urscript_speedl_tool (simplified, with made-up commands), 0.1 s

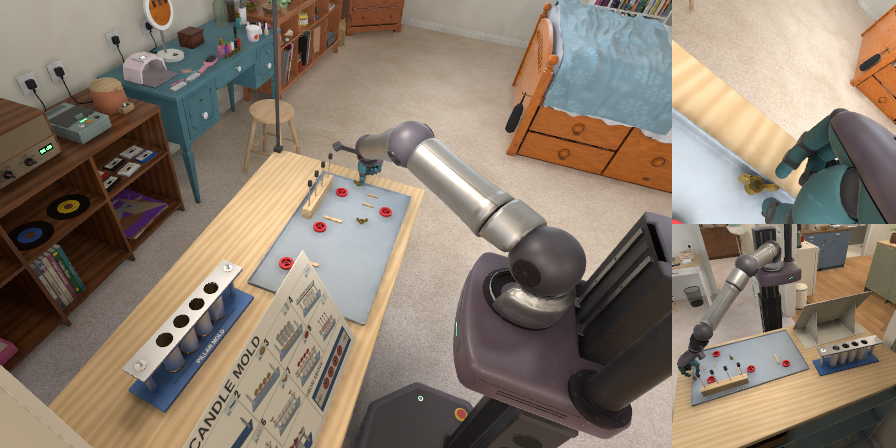R 166 857 1118, 0 100 0, 28 0 96, 10, tips 15 30 124, 15 65 126, 7 44 74, -10 40 66, -21 39 59. Base. Camera 891, 5 70 72, 100 -8 0

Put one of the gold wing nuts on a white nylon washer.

speedl(in_tool([-0.004, -0.002, -0.104, 0.00, 0.00, 0.00]), a=5)
rq_move(228)
set_thumb([0.000, 0.000, 0.000])
set_index([0.000, 0.000, 0.000])
set_middle([0.000, 0.000, 0.000])
set_ring([0.000, 0.000, 0.000])
set_little([0.000, 0.000, 0.000])
set_base([0.000, 0.000, 0.00])
